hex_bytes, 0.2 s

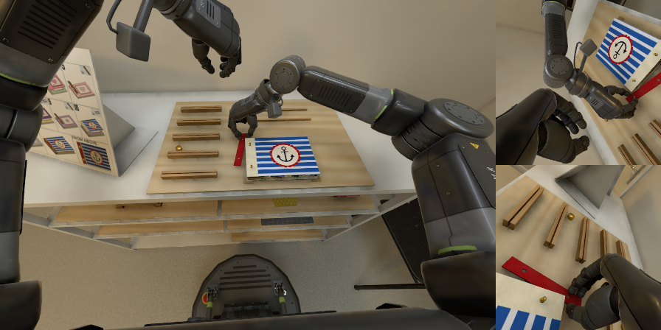R -13 385 386, 0 100 0, -98 0 18, 12, tips 15 31 124, 24 56 126, 6 60 126, -10 40 65, -21 39 59. L -65 176 374, -18 82 54, -98 -16 -9, 10, tips 15 -35 124, 21 -59 126, 4 -59 125, -12 -60 122, -28 -62 109. Base. Head -3 47. Camera 1270, 1 82 57, 100 -1 0

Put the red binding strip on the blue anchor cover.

7D08527FE800800800F528008008008008008008008008008008007F38027F37F2800800800800800800E62800800800800800800800800800800800800800800800800800800800800
